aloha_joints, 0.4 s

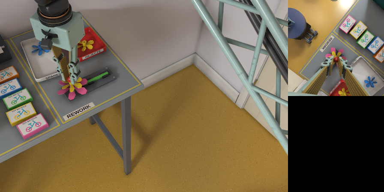R joints -10 49 95 0 36 69, 850 137 87, 0 0 -100, 86 50 0, 20. Torso joints 154. Camera 164 361 871, 48 -38 -79, -58 -81 3
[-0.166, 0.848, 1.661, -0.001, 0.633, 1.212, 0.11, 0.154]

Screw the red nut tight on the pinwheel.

[-0.166, 0.849, 1.660, -0.001, 0.633, 1.862, 0.07, 0.154]
